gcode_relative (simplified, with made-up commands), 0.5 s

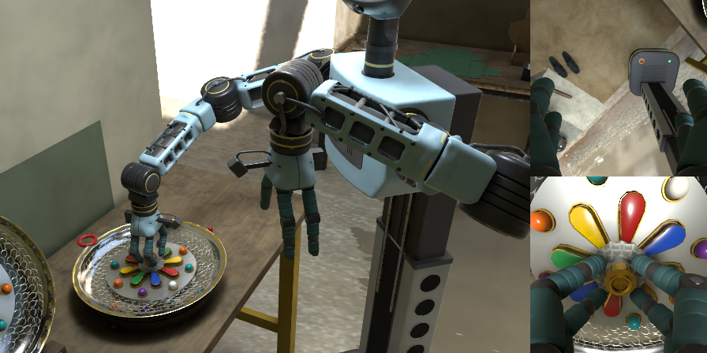R 562 -105 105, 0 -1 -100, 50 86 -1, 22, tips 19 -19 131, 19 19 131, -19 19 131, -19 -20 131. L 353 325 457, 0 0 -100, 0 -100 0, 112, tips 19 66 131, 19 -66 131, -19 -66 131, -19 66 131. Base. Camera 567 944 919, -24 -83 -50, -96 27 1

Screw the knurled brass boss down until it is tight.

T1 G91 G1 X0.0 Y0.0 Z0.0 A0.0 B0.0 C0.0 S5.7
T1 M100 (thumb) 0.0 7.8 0.0
T1 M100 (index) 0.0 -7.5 0.0
T1 M100 (middle) 0.0 -6.0 0.0
T1 M100 (ring) 0.0 7.3 0.0
